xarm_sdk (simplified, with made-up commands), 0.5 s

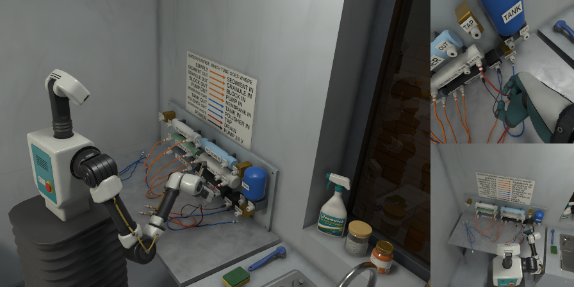R 481 -225 1003, 36 76 -53, 58 -63 -51, 6, tips 18 32 106, 18 62 107, 7 43 74, -10 41 65, -22 39 59. Base. Camera -600 -1219 1970, 68 58 -44, 66 -75 5
arm.set_servo_cartesian([481.4, -225.4, 1002.7, -136.2, -42.2, 9.8])
arm.set_gripper_position(51)
arm.move_thumb(17.7, 32.1, 106.0)
arm.move_index(18.1, 62.2, 107.5)
arm.move_middle(6.6, 43.3, 74.3)
arm.move_ring(-9.9, 40.7, 65.5)
arm.move_little(-21.6, 39.1, 59.3)
base.move(0.0, 0.0, 0.0)

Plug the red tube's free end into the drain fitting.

arm.set_servo_cartesian([422.1, -227.0, 982.6, -165.3, -40.0, 55.9])
arm.set_gripper_position(55)
arm.move_thumb(17.5, 32.1, 105.9)
arm.move_index(18.4, 62.5, 107.5)
arm.move_middle(6.5, 43.4, 74.5)
arm.move_ring(-9.9, 40.7, 65.6)
arm.move_little(-21.3, 39.2, 59.2)
base.move(0.1, -0.1, 0.0)
